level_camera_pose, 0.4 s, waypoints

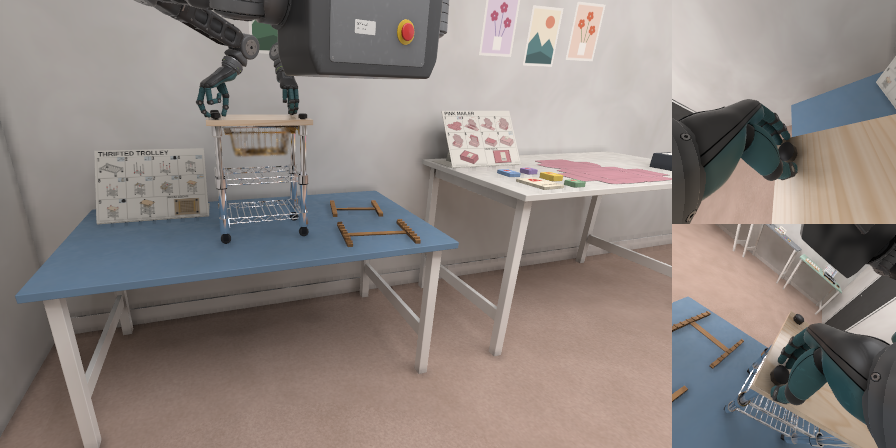R -166 85 1491, 0 100 0, 30 0 -95, 37, tips 15 21 124, 24 73 125, 7 73 125, -10 40 66. L -377 83 1234, 1 100 1, 78 -1 63, 38, tips 15 -20 124, 24 -73 126, 7 -73 125, -10 -41 66. Base. Camera 529, 1 34 94, 100 -2 0
R459521623500600500530500405037t500500500i500500500m500500500r500500500 L406521559501600501578499563038t500500500i500500500m500500500r500500500 B500500500

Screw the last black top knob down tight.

R458521623500600500529500404032t500504500i500496500m500495500 L406521558502600501579498562032t500495500i500506500m500505500
